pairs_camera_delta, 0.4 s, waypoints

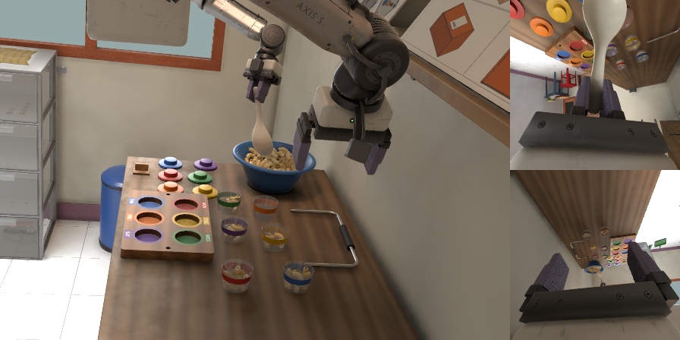R 113 -17 858, -18 74 65, -98 -6 -20, 94. L 3 -206 1709, -28 94 -18, 81 13 -57, 18. Base. Camera 775, 13 -91 -39

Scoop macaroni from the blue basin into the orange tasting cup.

R: position x=+0 y=+0 z=+0 rotation rx=-0.7 ry=+0.4 rz=+0.0 | L: position x=+46 y=-3 z=+19 rotation rx=+5.5 ry=-6.1 rz=+9.1 grip=-18 | base forward=+0 left=+0 turn_left=+0.0
